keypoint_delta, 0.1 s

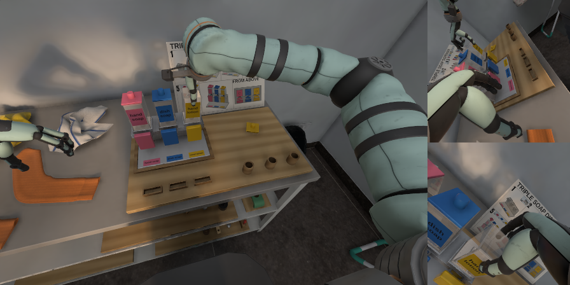R -57 296 428, -8 100 4, -24 -6 97, 32, tips 12 8 105, 13 67 106, 5 38 53. L -342 306 206, 0 100 1, -83 0 -56, 67, tips 12 1 104, 20 -79 105, 6 -79 106. Base. Head -14 43. Camera 1366, 2 77 64, 100 -3 0

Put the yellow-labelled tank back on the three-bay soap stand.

R487502508510499506517504476t501517498i502484497m500500500 L500500500503500503496500498t500501500i500500500m500499500 E500501
